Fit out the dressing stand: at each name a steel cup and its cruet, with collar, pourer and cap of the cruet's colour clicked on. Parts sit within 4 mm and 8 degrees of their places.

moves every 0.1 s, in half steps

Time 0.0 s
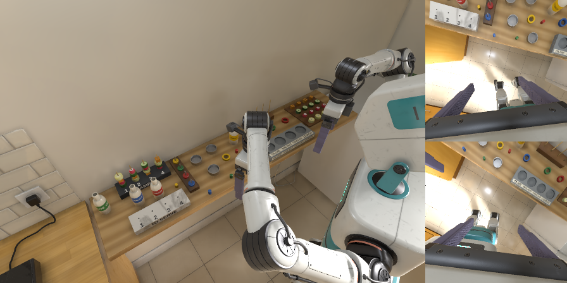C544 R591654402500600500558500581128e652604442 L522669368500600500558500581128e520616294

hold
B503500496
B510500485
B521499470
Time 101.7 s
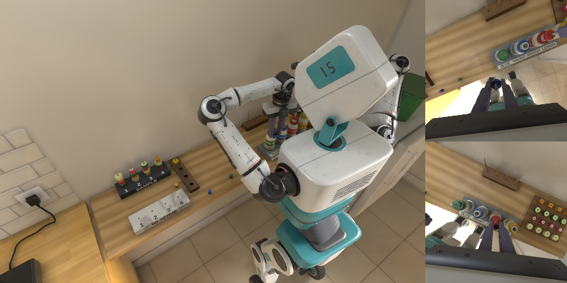C544 R593683483490599509568500573015e674625471 L559685442499600500596501530028e492621407

hold
hold
hold
hold
R497504500
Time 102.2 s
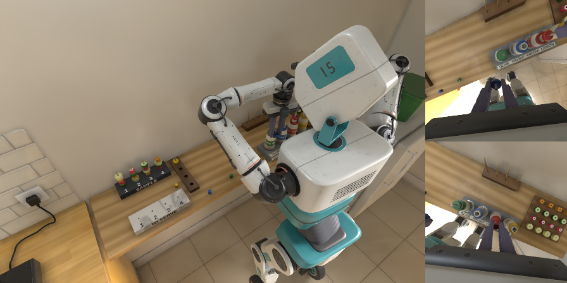C544 R593683483490599509568500573015e674625471 L559685442500600500596500530028e493621407

R497510500
R497518500
R500522500
R501524498
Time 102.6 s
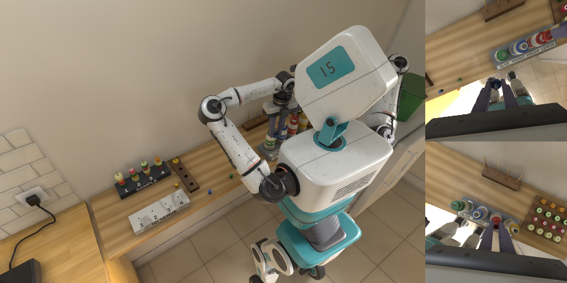C544 R592686483490599509568500573015e674626472 L559685442500600500596500530028e492621407

R500524500
R500524500
R503524500498500499500
R503528500497500497500 L500500500
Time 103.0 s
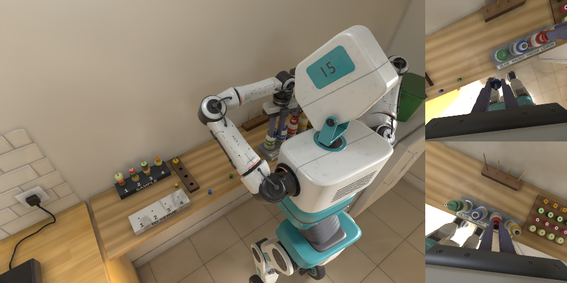C544 R592690483489599510568500573015e674628472 L559685442500600500596500530028e492621407

R503532500
R503532500495500496500
R503530500
R503516500497500497500e498498499
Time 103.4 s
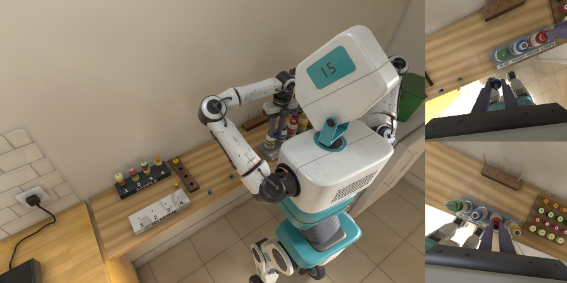C544 R592690483490599510568500573015e674628473 L559685442500600500596500530028e492621407

R503500500498500499500e502492494
R501490498500500500500
R501482498
R498484499
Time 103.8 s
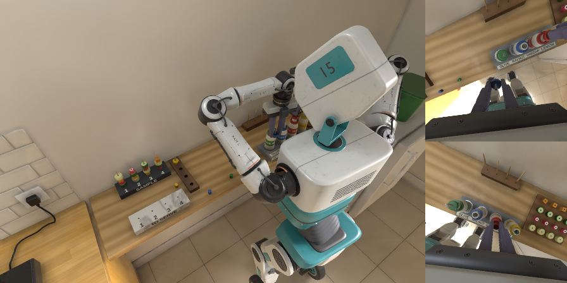C544 R593688483490599510568500573015e674626471 L559685442500600500596500530028e492621407

hold
hold
hold
hold
R500504503
